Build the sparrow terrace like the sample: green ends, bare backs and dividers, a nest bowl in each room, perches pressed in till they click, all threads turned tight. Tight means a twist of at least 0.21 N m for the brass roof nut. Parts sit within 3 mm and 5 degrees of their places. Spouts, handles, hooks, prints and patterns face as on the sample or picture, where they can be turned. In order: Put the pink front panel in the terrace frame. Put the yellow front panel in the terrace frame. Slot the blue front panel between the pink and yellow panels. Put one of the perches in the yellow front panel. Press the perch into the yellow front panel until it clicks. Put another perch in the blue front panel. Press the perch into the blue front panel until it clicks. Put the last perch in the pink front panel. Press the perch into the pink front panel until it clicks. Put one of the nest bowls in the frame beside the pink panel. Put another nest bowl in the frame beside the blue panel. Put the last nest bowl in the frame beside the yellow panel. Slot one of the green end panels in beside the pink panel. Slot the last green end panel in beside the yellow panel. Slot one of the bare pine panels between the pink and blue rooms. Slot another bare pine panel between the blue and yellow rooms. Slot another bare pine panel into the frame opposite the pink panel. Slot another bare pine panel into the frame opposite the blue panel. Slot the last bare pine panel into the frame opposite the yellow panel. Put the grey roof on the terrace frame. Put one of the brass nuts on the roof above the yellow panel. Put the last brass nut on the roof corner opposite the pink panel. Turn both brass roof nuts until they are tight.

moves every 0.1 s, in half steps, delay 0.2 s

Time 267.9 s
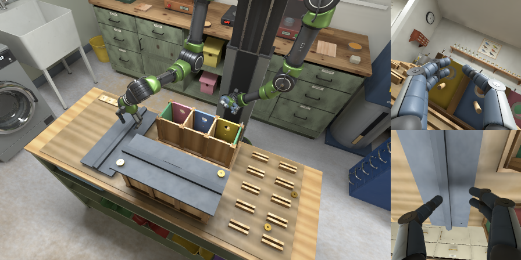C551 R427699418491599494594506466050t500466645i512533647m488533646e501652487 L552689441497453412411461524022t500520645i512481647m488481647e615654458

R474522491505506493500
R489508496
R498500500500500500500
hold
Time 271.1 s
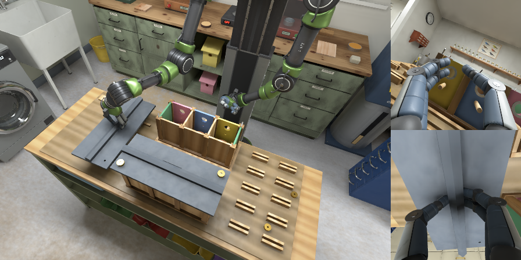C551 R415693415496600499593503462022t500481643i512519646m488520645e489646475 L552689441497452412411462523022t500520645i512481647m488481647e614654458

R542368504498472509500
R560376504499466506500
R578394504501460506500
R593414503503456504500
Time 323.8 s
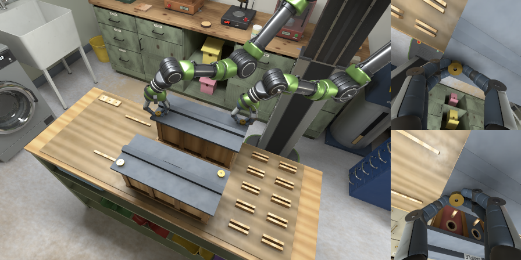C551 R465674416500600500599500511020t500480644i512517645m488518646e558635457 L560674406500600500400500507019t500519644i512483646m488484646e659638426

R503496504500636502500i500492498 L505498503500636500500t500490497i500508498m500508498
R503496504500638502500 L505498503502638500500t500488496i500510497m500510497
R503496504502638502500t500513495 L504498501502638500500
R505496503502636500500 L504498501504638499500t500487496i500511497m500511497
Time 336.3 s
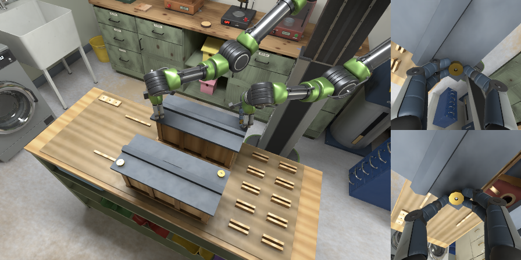C551 R465674416500600500542500409024t500479644i512520646m488519646e546617445 L560674406501600500475500597024t500522644i512482646m488481646e645624417

R502498502500364502500 L500498502500364502500t500499500
R500498502500364502500 L500498502500364502500
R500498502500372502500t500497502i500498501m500497501 L500498502498372502500t500502501i500503501m500504500
R500498502498412502500t500501500i500499500m500498500 L502498502498410502500t500499500i500502500m500503499
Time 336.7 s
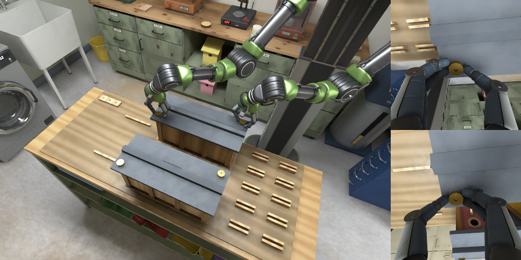C551 R465674416501600500595499469024t500478644i512519646m488520646e555630452 L560674406501600500412501547026t500522645i512480646m488479646e655635422

R502496502498462502500t500507498i500494498m500494498 L502498502498462502500t500493498i500506498m500507498
R504498501500532500500t500515495i500489496m500490496 L502498502500532500500t500498500i500502500m500502500
R502498502500586500500t500514495i500489496m500489496 L502498502500588500500t500497501i500499501m500499501
R502498502500622500500 L502498502500622500500t500498500i500503500m500502500
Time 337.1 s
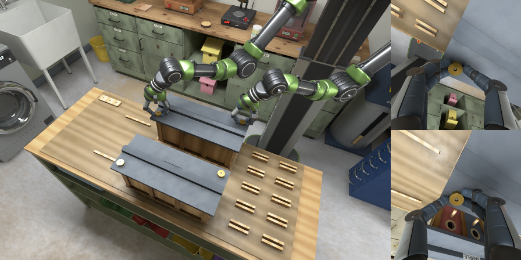C551 R465674416500600500599500515021t500480644i512517646m488518646e558635458 L560674406500600500400500502021t500520644i512483646m488482646e659638426

R502496502500634502500m500489496 L504498501500632500500t500491497i500508497m500507498
R503496504502636502500t500512496i500490497 L505498503502636500500t500486494i500512495m500512495
R503496504502638502500m500489497 L505498503502636500500i500510496m500511496
R505496503502638502500 L505496503502636500500t500485494i500511496m500512496
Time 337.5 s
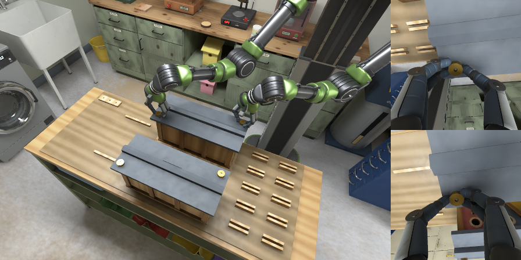C551 R465675416501600499585499448018t500481644i512516645m488517646e555630452 L560674406501600499425501566020t500520645i512484646m488483646e655635422

R505496503502630502500t500509497i500492498m500492498 L505496503502628500500t500489497i500508498m500508498
R505496503502590500500t500503499i500497499m500497499 L505496503502590500500t500497499i500503499m500503499
R503496504502548500500t500499500i500501500m500501500 L504496501502546500500t500501500i500499500m500499500
Rt500498500i500502500m500502500 Lt500503500i500498500m500498500
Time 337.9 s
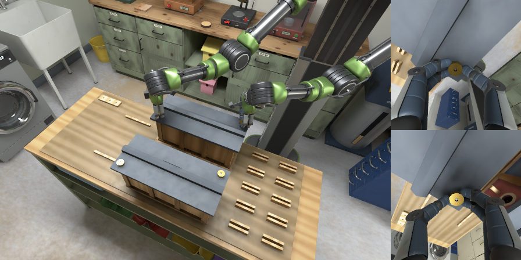C551 R465675416500600499522500403018t500481644i512517646m488517646e545617445 L560674406500600499495501600019t500519644i512484646m488483646e645624417

hold
R505496503 L504498501500500500500
hold
L502498502
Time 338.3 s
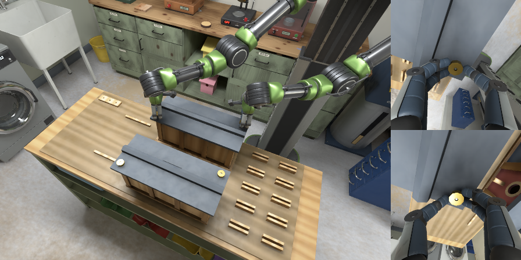C551 R465674416500600500510500400023t500479644i512519646m488519646e542611443 L560674406500600500507500600024t500522645i512481646m488481646e642620416

R505496503500492500500t500501500 L502498502500492500500t500499500
R504496501500454500500 L502498502500454500500
R502498502500410500500i500499499 L502498502500410500500
R504498501500378500500t500501500 L504498501500380502500
R504496501500368500500i500498499 L505496503500368502500
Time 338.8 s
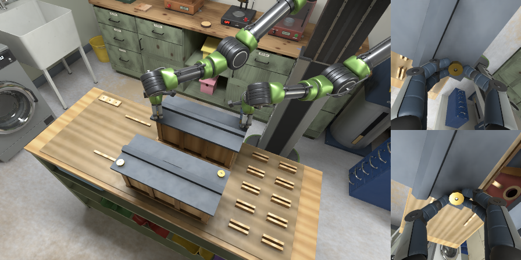C551 R465674416500600500525500403023t500480644i512520646m488519646e543613444 L560674406500600500492500600023t500522645i512481646m488481646e642621416

R505496503500364502500 L505496503500364502500
R502496502500364502500 L502498502500364502500
R502498502500364502500t500502499i500499500 L500498502500364502500
R500498500498372502500t500498501i500499501m500501500 L500498500498372502500t500502501i500502501m500502501
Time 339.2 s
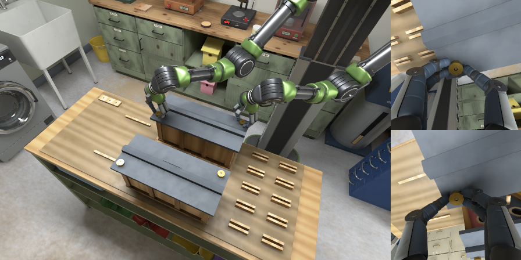C551 R465674416501600500587499450022t500479644i512518645m488519646e553628450 L560674406501600500423501564023t500522645i512481646m488481646e653633420

R500498502498410502500t500503500m500497500 L500498502498412502500t500496499i500504499m500504499
R502496502498462502500t500508498i500495499m500492498 L502498502498462502500t500489497i500508498m500508498
R504498501500532500500t500514495i500490496m500488496 L503498504500532500500t500484494i500511495m500512495
R503498504500588500500t500510496i500492497m500491497 L503498504500586500500t500487495i500511496m500511496
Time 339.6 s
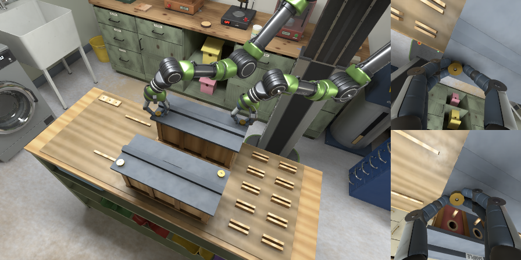C551 R465674416500600500599500516022t500480645i512519646m488519646e558634457 L560674406500600500400500502021t500521645i512483646m488482647e659638426

R503498504500622500500t500509497i500494498m500493498 L505498503500622500500t500486495i500512496m500511496
R505496503500634502500t500509497i500494498m500492498 L505498503500634500500t500492498i500508498m500507498
R505496503502636502500t500511497i500492498m500491498 L505498503502636500500t500491498m500508498
R505496503502636500500t500512496m500490497 L505498503502636500500m500507498
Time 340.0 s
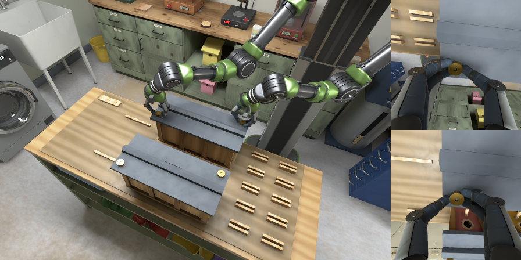C551 R465675416501600499594499466019t500481644i512517645m488517646e557632454 L560674406500600499413501550018t500519644i512484646m488484646e657636423

R505496503502636500500t500513495i500491497m500489496 L505498503502636500500t500491497
R505496503502628502500t500510497i500493498m500492497 L505498503502628500500t500493498i500506498m500505498
R505496503502590502500t500503499i500498499m500497499 L505498503502590500500t500498499i500502499m500502499
R505496503502538500500t500499500i500501500m500501500 L505498503502540500500t500501500i500499500m500499500
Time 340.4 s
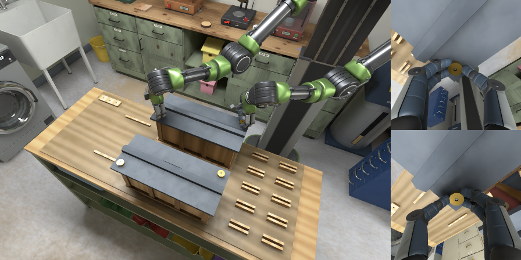C551 R465675416500600499539499408018t500482644i512517646m488517646e548621446 L560674406500600499478501598018t500519645i512484646m488483646e648627418

R502496502500468500500t500498500i500502500m500502500 L504498501500468500500t500503500i500498500m500498500
R502496502498414500500t500498500i500502500m500502500 L502498502500412500500t500503500i500498500m500497500
R504496501498378500500 L504498501500378500500i500498500m500498500
R505496503500366500500 L502496502500368502500
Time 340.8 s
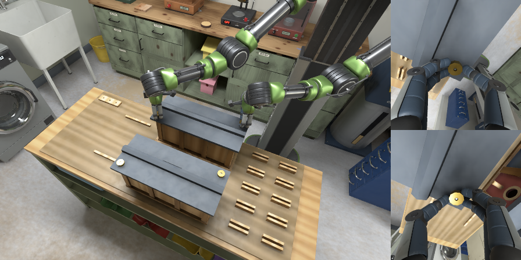C551 R465675416500600500525500403022t500479644i512519646m488518646e543613444 L560674406500600500493500600022t500521645i512482646m488481646e643622417

R502496502500364502500m500501500 L502496502500364502500i500497500m500498500
R502498502500364502500 L500498502500364502500
R502498502500366502500 L500498502500364502500t500501501
R500498502500372502500t500502501i500498501m500497501 L500498500498372502500t500498501i500504500m500504500
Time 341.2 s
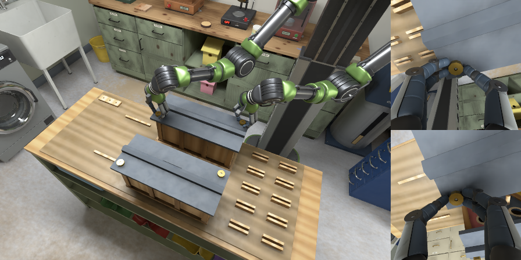C551 R465674416501600500587499450024t500478644i512520646m488519646e553628450 L560674406501600500423501564026t500523645i512479646m488479646e653633420

R500496502499410504500t500498501i500501501m500500501 L502498500499412504500t500497501
R500496502498462502500t500503499i500498499m500497499 L502498502498462502500t500495500
R504498501498532500500t500508497i500494498m500494497 L505498503500532500500t500497499i500502499m500502499
R504498501500588500500t500513495i500490496m500489496 L505498503500586498500t500493497i500505498m500505498
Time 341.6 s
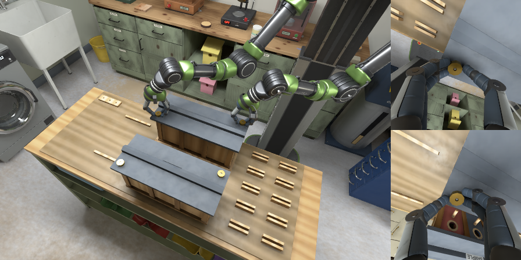C551 R465674416500600500599500516024t500478645i512520647m488519647e558634457 L560674406500600500400500502023t500521646i512481647m488481647e659638426

R502498502500622500500t500510497i500493498m500491497 L504500501500622500500t500490495i500507497m500507497
R502496502500634502500t500508498i500495499m500493498 L504498501500634502500t500489496m500506498
R503496504502636502500t500509497i500494498m500493497 L505498503502636502500t500489496i500508498m500507498
R505496503502636502500t500510496i500493497m500491497 L505496503502636500500t500488495i500509497m500508497
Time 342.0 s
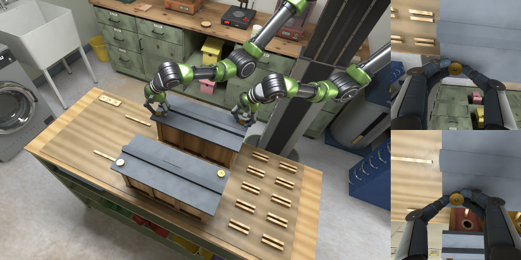C551 R465675416501600499594499467019t500481644i512517645m488517646e557632454 L560674406501600499413501550020t500519644i512483646m488483646e657636423

R505496503502638500500t500511496i500492497 L504496501502636500500t500486495i500510497m500509497
R505496503502630500500t500508497i500494498m500493498 L504496501502628500500t500490496i500507497m500506498
R503494504502592500500t500503499i500498500m500498499 L505496503502590500500t500497499i500502499m500502499
R503494504502540500500t500499500i500501500m500501500 L505496503502540500500t500501500i500499500m500499500
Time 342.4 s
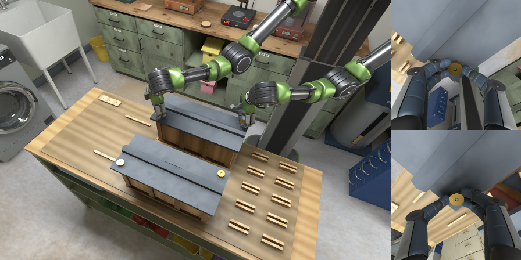C551 R465675416500600499540499408019t500481644i512517645m488517646e548621447 L560674406500600499478501597018t500519644i512483646m488483645e648627418

R502496502502472500500t500498500i500502500m500502500 L502496502500470500500t500503500i500498500m500498500
R504496501500416500500 L502496500500414500500
R507496503500380500500 L502498502500378500500m500499500
R505496503500368502500 L504498501500366502500
